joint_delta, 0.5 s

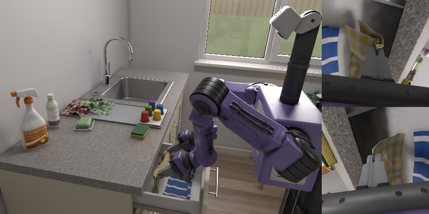R joints 76 49 72 133 -20 98 161, 471 -128 867, 79 -2 -61, -61 2 -79, 2. L joints 124 -4 35 125 -121 -73 81, 476 51 863, 79 -2 -61, 61 -1 79, 3. Torso joints 731. Base. Camera 326 902 1555, 17 -90 -41, -98 -21 4

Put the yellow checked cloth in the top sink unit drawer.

R489507503516554498493503 L495505510513523545465497 B500500500
